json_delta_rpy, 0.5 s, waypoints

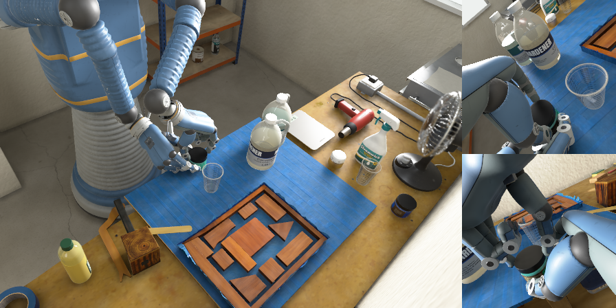R 740 -8 41, 45 68 -58, 85 -52 7, 38, tips 27 31 198, 26 117 200, 11 72 101, -19 69 90. L 749 5 86, 0 1 -100, -24 -97 -1, 41, tips 26 -28 198, 26 -121 200, 11 -69 113, -18 -65 100. Camera 1426 -612 1090, -43 52 -74, 68 72 11

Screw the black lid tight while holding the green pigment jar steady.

{"right": {"position": {"x": 0.0, "y": 0.1, "z": -0.7}, "rotation": {"roll": -0.1, "pitch": 0.0, "yaw": 0.0}, "grip": 0.14, "thumb": {"thumb_x": 2.1, "thumb_y": 38.1, "thumb_z": -9.5}, "index": {"index_x": 5.5, "index_y": -34.9, "index_z": -9.2}, "middle": {"middle_x": 0.0, "middle_y": -0.5, "middle_z": 0.7}, "ring": {"ring_x": 0.0, "ring_y": -0.8, "ring_z": 0.4}}, "left": {"position": {"x": 1.1, "y": 0.9, "z": -1.8}, "rotation": {"roll": -0.2, "pitch": 0.0, "yaw": -42.1}, "grip": 0.17, "thumb": {"thumb_x": 3.3, "thumb_y": -35.6, "thumb_z": -7.9}, "index": {"index_x": 5.3, "index_y": 36.1, "index_z": -8.0}, "middle": {"middle_x": 0.0, "middle_y": -0.5, "middle_z": -9.4}, "ring": {"ring_x": 0.0, "ring_y": -1.6, "ring_z": -8.0}}}
